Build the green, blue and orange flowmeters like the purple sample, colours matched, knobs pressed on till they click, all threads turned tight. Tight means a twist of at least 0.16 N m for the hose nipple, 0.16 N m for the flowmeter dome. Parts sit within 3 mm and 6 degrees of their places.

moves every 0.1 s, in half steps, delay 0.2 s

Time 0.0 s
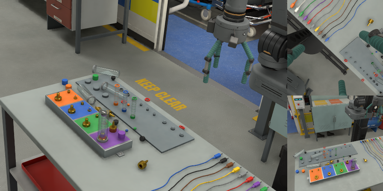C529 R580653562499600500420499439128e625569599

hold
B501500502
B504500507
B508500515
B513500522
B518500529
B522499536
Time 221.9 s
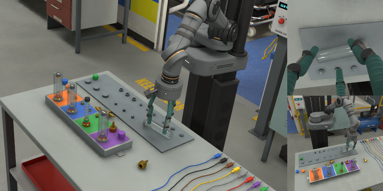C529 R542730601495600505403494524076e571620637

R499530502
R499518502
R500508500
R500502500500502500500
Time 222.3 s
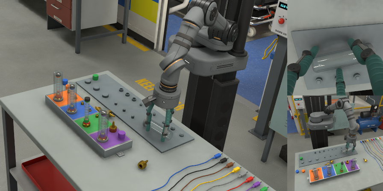C529 R541737602495600505403494524076e569624635

hold
hold
R500500500500500500473
hold
hold
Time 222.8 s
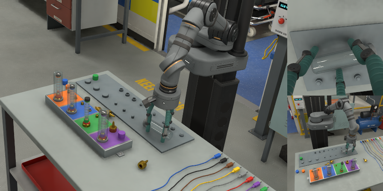C529 R541738602495600505403494525076e569625635

hold
hold
hold
hold
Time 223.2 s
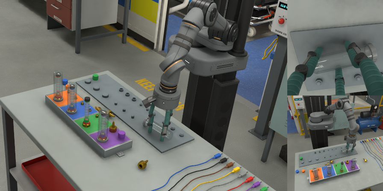C529 R541738602495600505403494525053e569625635

R500500500500500500495
hold
hold
hold
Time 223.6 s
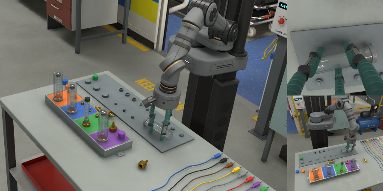C529 R541738602495600505403494525052e569625635

hold
R500480500495492496500
R499458497492482493500
R492438499496464500500e502450518
R485432501504448512500
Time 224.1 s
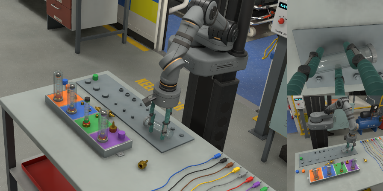C529 R541733601498600501402497518052e569621637

R478438500510444523500
R474448501514444531500
R471454502517446534500
R467460502520448533500
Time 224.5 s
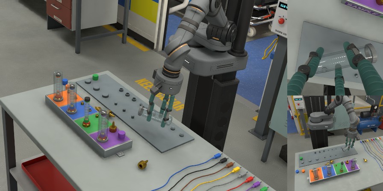C529 R537720602481598502404482477052e575612640

R464464499524450533500e528492494
R462468498528450534500e522490487
R461470500530452535500e522498487
R459472502532454534500
